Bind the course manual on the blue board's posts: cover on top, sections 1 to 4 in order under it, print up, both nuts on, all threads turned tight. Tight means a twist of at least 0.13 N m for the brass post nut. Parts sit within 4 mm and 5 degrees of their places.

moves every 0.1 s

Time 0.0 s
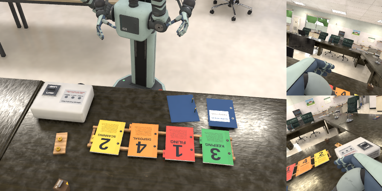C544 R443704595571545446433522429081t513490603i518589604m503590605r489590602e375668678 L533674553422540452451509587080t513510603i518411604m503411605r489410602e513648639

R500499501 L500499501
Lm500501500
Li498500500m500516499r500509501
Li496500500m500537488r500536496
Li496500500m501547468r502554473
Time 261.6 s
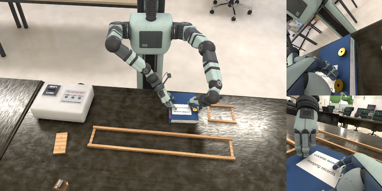C544 R540777518566575502506497400038t517505605i513575606m505537561r492534554e454699555 L569777507500600500565500424035t513485604i520437605m505437605r492466555e582706556

hold
hold
hold
R500498503t496498500 L499492500500491500500
R500488503t496497500i499501500r500500501 L499483500500481500500
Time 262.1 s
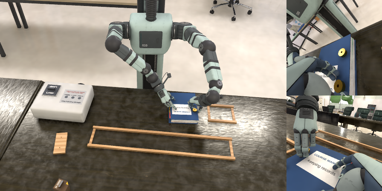C544 R540777518566575502506498400038t516505605i513576606m505537561r492534554e454698555 L569776507500600500569500428035t513485604i520437605m505437605r492466555e583705556

R500474502499500501500t496495500i499502500m500500501 L501473502499471501500
R497464502498500501500t499496500i500503500 L502467504499464502500t500502500i500498500m500497500
R493464504494499503500 L506467506497460505500t500506500i500494500m500494500
R490470504491498506500 L509472508495458508500t500509500i500491500m500491500
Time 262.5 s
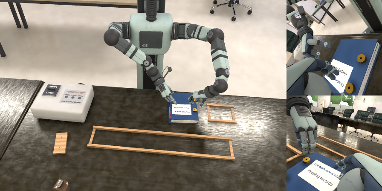C544 R539765519564577500507494400044t513500605i512578606m505537562r492534555e452688558 L571764508497600497595502470040t513487604i520434605m505434605r492466555e594690567

R487476504487497508500 L514479511493458512500t500511500i500490500m500490500e549481550
R485481505484496510500 L518483512491459514500t500510500i500490500m500490500e552492557
R483484506482496511500 L520486514489460515500
R484486507482496511500 L518486514489462514500
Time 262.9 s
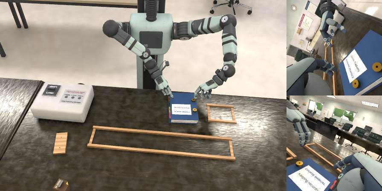C544 R533756520553583485514473405045t513500605i513578606m505537562r492534555e451679564 L578756512485597479594521529063t513498604i520422605m505422605r492466555e615685592

R486489506486497509500 L513489512491469511500
R489492504490498507500 L509492508493476509500
R490493502491498505500 L507494506494480507500e509503525
R490493503490497506500 L508494507494479507500e489475511
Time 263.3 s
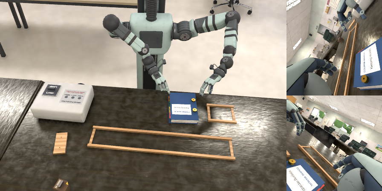C544 R528752521545585471521459411045t513500605i513578606m505537562r492534555e451674568 L582753515483591462572538559065t513499604i520421605m505421605r492466555e624689609

R487490505487497508500 L511490510492472510500e471453500
R484487507484497509500 L514486513490465513500e469456497
R484486507483496510500 L515486514489463514500e475471494
R486488506484496510500 L515488512490465513500e480482488
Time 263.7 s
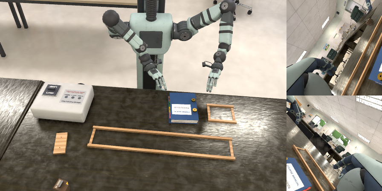C544 R522747522536581455531444424045t513500605i513578606m505537562r492534555e451669572 L588747520491582444530556577065t513499604i520421605m505421605r492466555e612672609

R489491505488497508500 L512492509492472510500e485490486
R491494503492499505500 L507495506495480507500e490496487
R495496502495500503500 L503497503497489504500e495499492
R498498502498500501500
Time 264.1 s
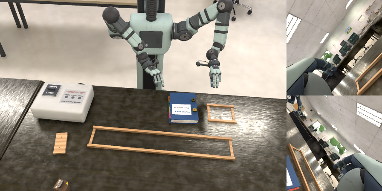C544 R518745523531577445538437433045t513500605i513578606m505537562r492534555e451667574 L592745522501577436499564577065t513499604i520421605m505421605r492466555e608668605

hold
hold
hold
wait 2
L498499502
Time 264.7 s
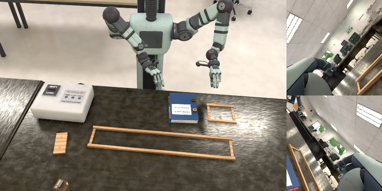C544 R518744523531577444538437433045t513500605i513578606m505537562r492534555e451667574 L592745522501577436499564577065t513499604i520421605m505421605r492466555e608668605

hold
hold
hold
hold
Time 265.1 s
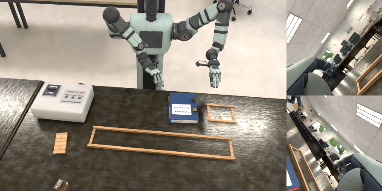C544 R518744523531577444538437433045t513500605i513578606m505537562r492534555e451667574 L592745522501577436499564577065t513499604i520421605m505421605r492466555e608668605

hold
hold
hold
hold
